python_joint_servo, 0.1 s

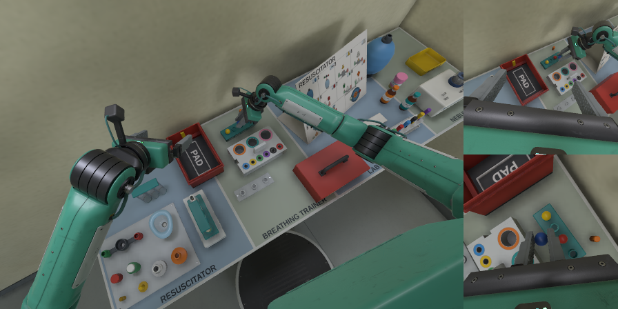R joints 43 14 -45 71 -124 73 -40, 690 -29 124, 14 48 -87, 96 -28 0, 22. L joints 39 57 -27 131 -115 74 23, 550 228 422, 59 -44 -68, -55 -83 7, 110. Torso joints 818. Base. Camera 234 160 895, 39 -12 -91, -40 -92 -5
right.servo_j([0.746, 0.241, -0.777, 1.247, -2.162, 1.274, -0.704])
right.gripper.move(0.022)
left.servo_j([0.672, 0.987, -0.466, 2.278, -2.010, 1.284, 0.396])
left.gripper.move(0.110)
torso.move(0.818)
base.move(0.000, 0.000, 0.000)

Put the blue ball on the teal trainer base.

right.servo_j([0.788, 0.185, -0.788, 1.066, -2.135, 1.213, -0.824])
right.gripper.move(0.019)
left.servo_j([0.672, 0.988, -0.465, 2.280, -2.009, 1.283, 0.397])
